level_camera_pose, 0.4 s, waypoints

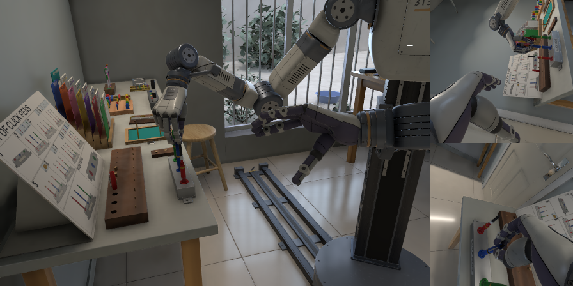R -113 322 797, 0 100 1, -31 1 -95, 4, tips 15 37 124, 24 56 124, 6 58 125, -10 40 59, -21 40 53. L 105 245 519, -83 52 -19, 47 49 -74, 96, tips 15 12 123, 21 -106 124, 4 -106 125, -13 -107 122, -28 -104 102. Base. Camera 453, -1 39 92, 100 4 0
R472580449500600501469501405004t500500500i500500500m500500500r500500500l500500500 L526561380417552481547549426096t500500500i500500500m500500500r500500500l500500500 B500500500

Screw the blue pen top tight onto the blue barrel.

R472580449501600500406501465000t501509497i499496499m499495498r500501498l500502498
